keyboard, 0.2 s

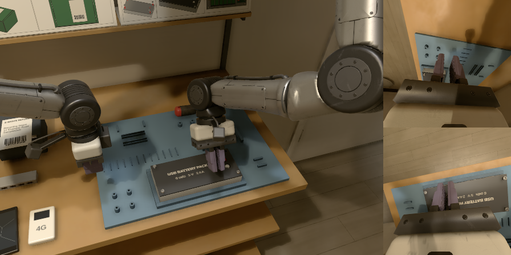R 84 589 484, 16 82 -55, -96 -1 -28, 8. L -198 564 456, 0 100 0, -32 0 95, 16. Base. Camera 688, 3 69 72, 100 -4 0

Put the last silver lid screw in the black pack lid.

R> d11 f1 w26 k11 e18 l1 x8
